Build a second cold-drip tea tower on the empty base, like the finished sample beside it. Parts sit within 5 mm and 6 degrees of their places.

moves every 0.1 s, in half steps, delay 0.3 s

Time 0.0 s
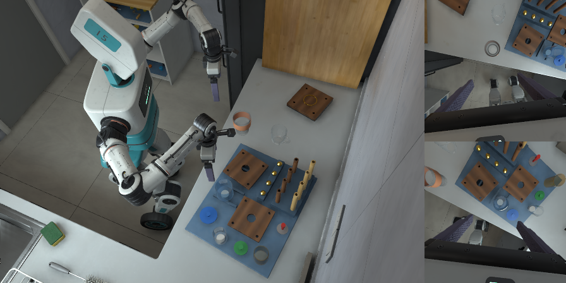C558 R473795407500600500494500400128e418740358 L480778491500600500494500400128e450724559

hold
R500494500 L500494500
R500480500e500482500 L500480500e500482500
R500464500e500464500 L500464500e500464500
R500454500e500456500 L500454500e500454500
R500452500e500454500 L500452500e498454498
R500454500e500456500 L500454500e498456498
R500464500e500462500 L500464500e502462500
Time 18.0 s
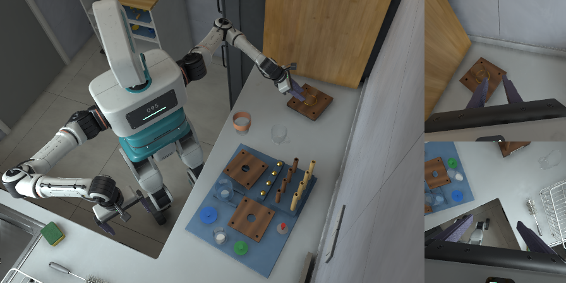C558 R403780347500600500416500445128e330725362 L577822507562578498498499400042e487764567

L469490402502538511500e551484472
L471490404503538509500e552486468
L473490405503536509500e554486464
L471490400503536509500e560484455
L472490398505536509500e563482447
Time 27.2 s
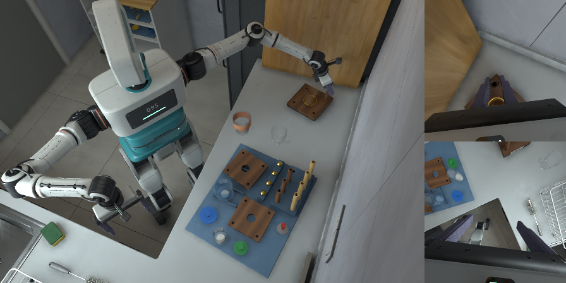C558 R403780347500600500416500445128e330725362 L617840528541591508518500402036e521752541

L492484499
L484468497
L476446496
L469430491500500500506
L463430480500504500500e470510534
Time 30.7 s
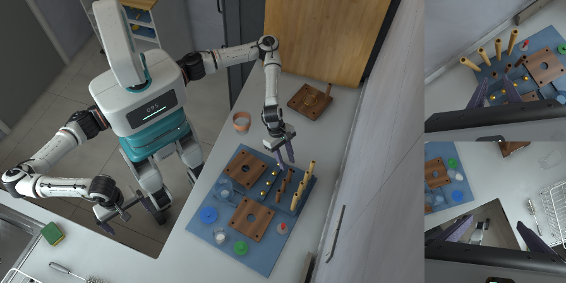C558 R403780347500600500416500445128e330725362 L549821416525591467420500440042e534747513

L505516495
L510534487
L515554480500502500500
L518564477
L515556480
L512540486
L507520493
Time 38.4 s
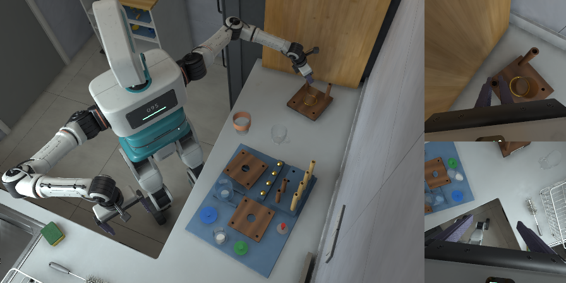C558 R403780347500600500416500445128e330725362 L595840548540591513531500405019e499759561

L496492497
L490478496
L481458495
L471438491e471494518
L466428482500502500506e469496517
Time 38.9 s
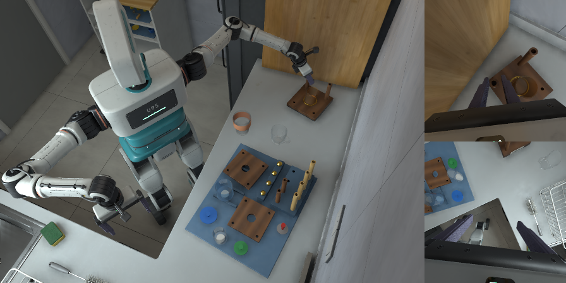C558 R403780347500600500416500445128e330725362 L595839548540591513531500405036e499759562

L464432472500506500500
L463446450500510500500
L463462425500514502500e495492503
L464474409500518502500e504496499
L463484401500522500500e509500495
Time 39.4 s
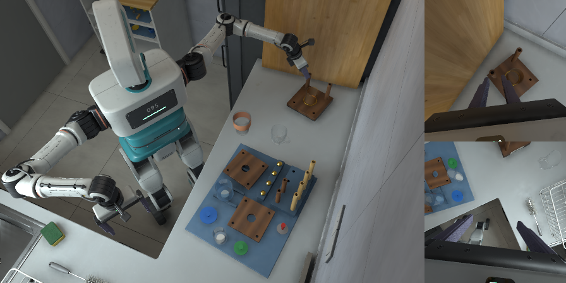C558 R403780347500600500416500445128e330725362 L586822542541591512528500404036e491757566

L465490399500524500500e515500492
L466494397500524500500e524498488
L466496397500526502500e529498486
L468498398500528502500e533498483
L468498398500530500500
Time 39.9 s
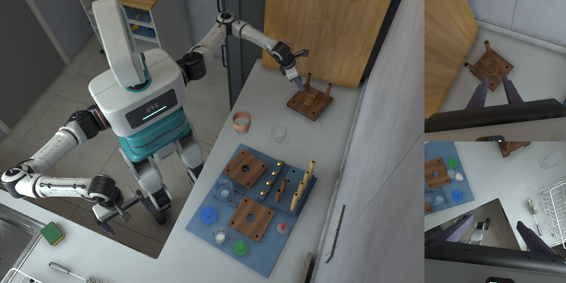C558 R403780347500600500416500445128e330725362 L576816517542591504509500400042e492756566

L468498398498530500500
L466498397498532502500
L466498397500532502500
L468498398500532500500e549498459
L468498398498532500500
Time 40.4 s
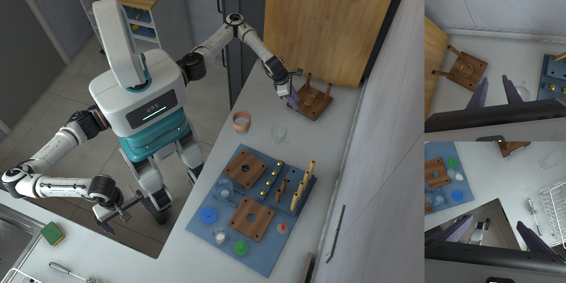C558 R403780347500600500416500445128e330725362 L567815488542591493482501402042e502754560

L468498398498530500500
L466500397500530500500
L466498397500530500500
L465498399500530502500
L465500399498528502500
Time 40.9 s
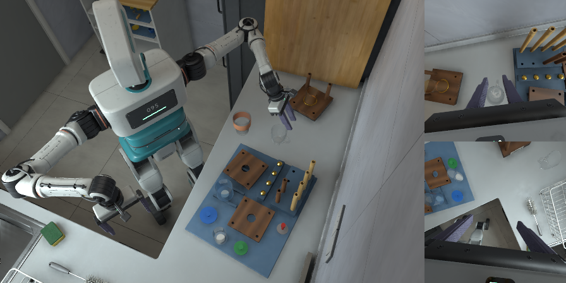C558 R403780347500600500416500445128e330725362 L558815460538591481454501411042e516752548

L468500398498526500500
L468502398500524500500
L468504398500524500500
Re500502500 L471508402498522500500e524488413
L475516405498518500500
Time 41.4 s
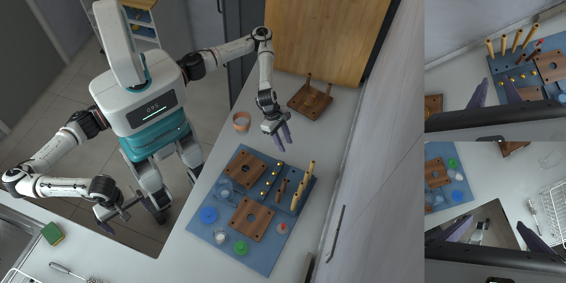C558 R403780347500600500416500445128e330725362 L549815432531591472432501426042e529749528

L482522420498514500500
L490528446500510500500
L499524469500506500500
L502512488
L502504498
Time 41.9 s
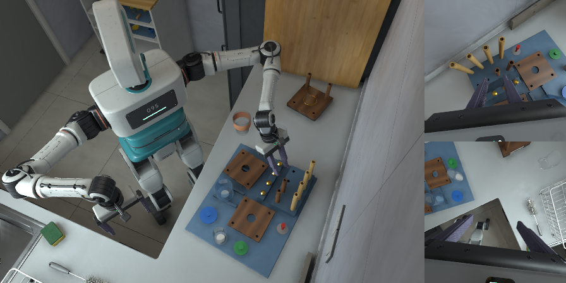C558 R403780347500600500416500445128e330725362 L542819407526591467421501439042e535747504

hold
hold
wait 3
L505516495
L510534487
L515554480500502500500
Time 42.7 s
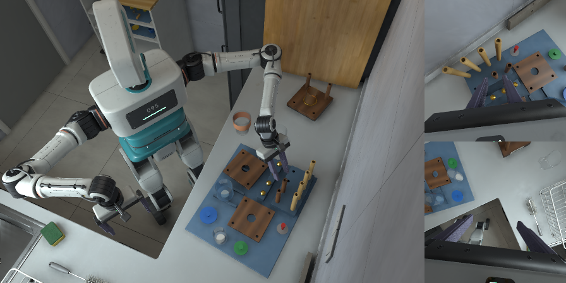C558 R403780347500600500416500445128e330725362 L542821405525591467420501440042e536748500

L518564477
L516556478498500500500
L512538486
L505518493
L502506498
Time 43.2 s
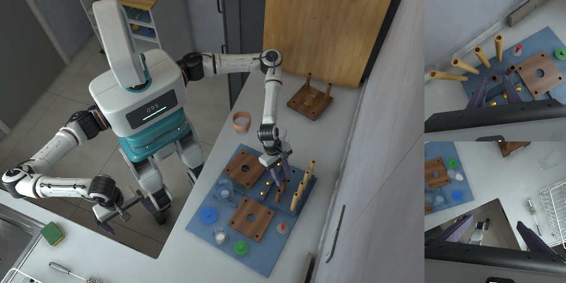C558 R403780347500600500416500445128e330725362 L545832401525591467419500441042e536752495

hold
L500500500500500500460
L500498500500500500460
L500498500500500500460
hold
L500500500500500500466
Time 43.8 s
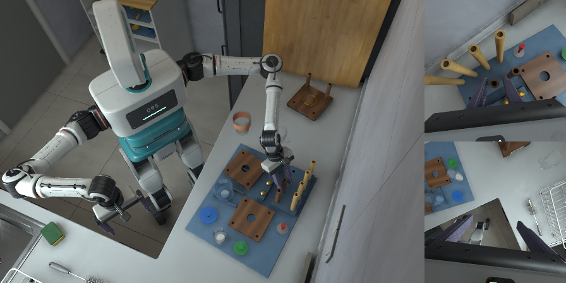C558 R403780347500600500416500445128e330725362 L547838399525591466419500441042e536754493

hold
L500498500
L500488500
L500474500
L500460500
L500452500
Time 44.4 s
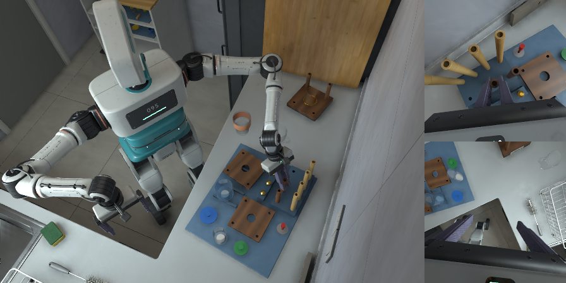C558 R403780347500600500416500445128e330725362 L547837399525591466419500441019e536754493

L500454500
L498468502
L500484500
hold
hold
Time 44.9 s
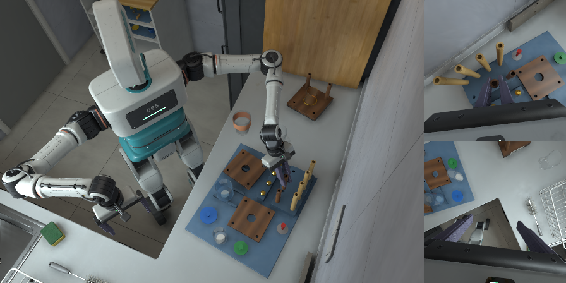C558 R403780347500600500416500445128e330725362 L547827399525591466419500441019e536750495

hold
L508500515500498500500
L516498537500496500500
L530498564500490502500
L539496583500484502500
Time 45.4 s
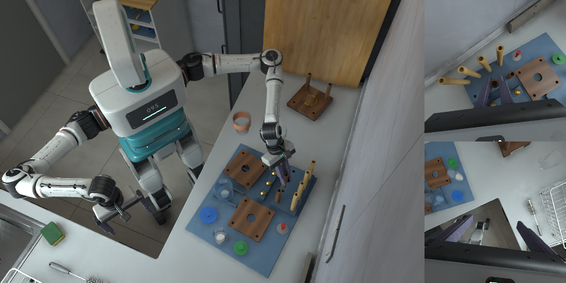C558 R403780347500600500416500445128e330725362 L547825399525591466420500441019e536750495

L546498594500480500500
L549498601500476500500
L548498603502472500500
L548498603502472500500
L548500603500470500500
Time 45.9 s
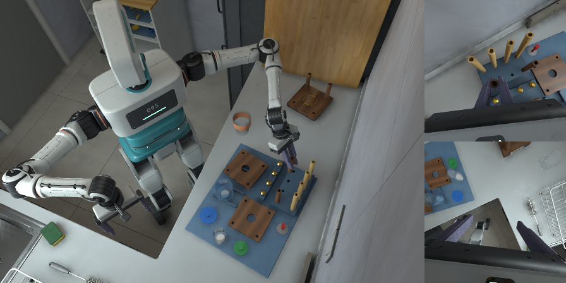C558 R403780347500600500416500445128e330725362 L557824420529591469428499430019e534750512

L548500603500468500500
L551500601502468498500
L550500603502468498500
L548502603500468500500
Re500500500 L548502603500468500500e469506544
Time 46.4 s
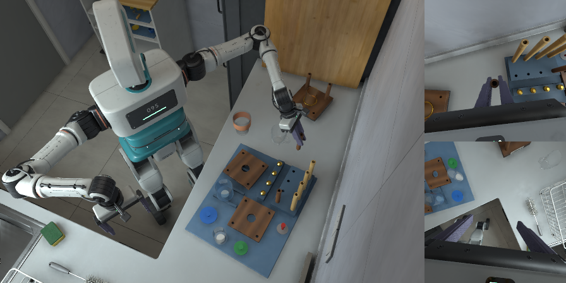C558 R403780347500600500416500445128e330725362 L570824448536591479451499413019e527750533

L548502603500468500500e470510538
L549504601500470500500
L548508603502472500500
L549510601502474498500
L547514597500476498500
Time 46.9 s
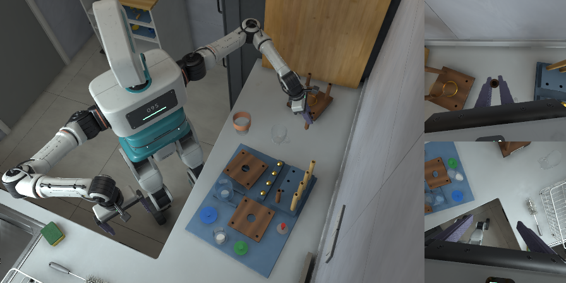C558 R403780347500600500416500445128e330725362 L584824477541591490479499402019e518751546

L544520590500480500500e486506512
L534528568500486500500
L522530542500492498500
L509522520502496498500
hold
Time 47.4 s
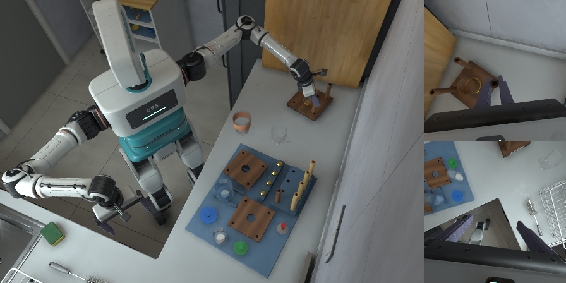C558 R403780347500600500416500445128e330725362 L596829503542591500501499400019e513751551

L500500500
hold
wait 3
L498510500500500502500
L498520500
L500524500
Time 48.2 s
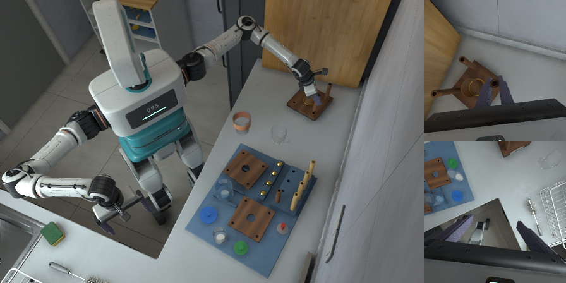C558 R403780347500600500416500445128e330725362 L598832506542591501504500400019e513752551

L500524500
L498524500
L500520500
L500512500
hold
